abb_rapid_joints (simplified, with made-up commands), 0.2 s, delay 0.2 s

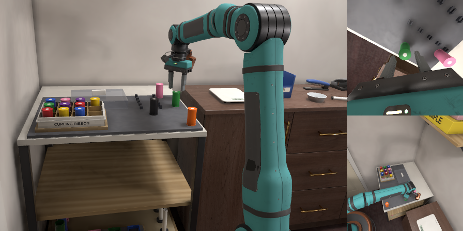R joints 8 11 93 0 76 52, 760 -93 100, 0 1 -100, 86 51 0, 50. Camera -419 592 481, 81 -47 -35, -48 -88 6
MoveAbsJ [7.7,11.1,92.8,0.3,76.0,51.9], v10, fine, tool0;
g_MoveTo 50.2;

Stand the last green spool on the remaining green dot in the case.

MoveAbsJ [7.5,11.4,95.0,-0.1,73.3,52.6], v80, fine, tool0;
